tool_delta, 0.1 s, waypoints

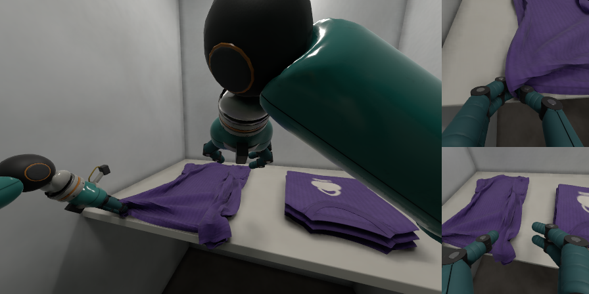R 34 80 308, 4 58 82, 100 1 -6, 52, tips 0 -35 145, 12 34 146, -12 34 146. L -310 266 419, 26 72 64, 93 -1 -37, 0, tips 0 5 146, 12 -4 148, -12 -6 147. Base. Head 5 10. Camera 292, 0 17 98, 100 0 0

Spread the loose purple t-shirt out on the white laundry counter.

R500500500500498500501t500501500i500500500m500500500 L495500496500500500500t500466476i500527483m500526485 B504499500 E502495
